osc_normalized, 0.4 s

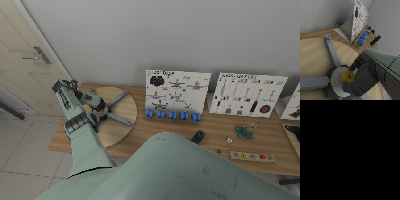R 612 -319 848, 0 0 -100, -88 -47 0, 22, tips 19 28 148, 20 84 149, 8 54 76, -14 52 67. Base. Head -61 54. Camera 66 -64 1625, 29 -51 -81, -87 -49 0

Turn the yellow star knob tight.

[0.003, -0.005, 0.004, -0.002, -0.001, 0.193, 0.62, -0.029, -0.200, 0.057, -0.030, 0.188, 0.056, 0.000, 0.000, 0.000, 0.000, 0.000, 0.000, 0.000, 0.000, 0.000, 0.000, 0.000]
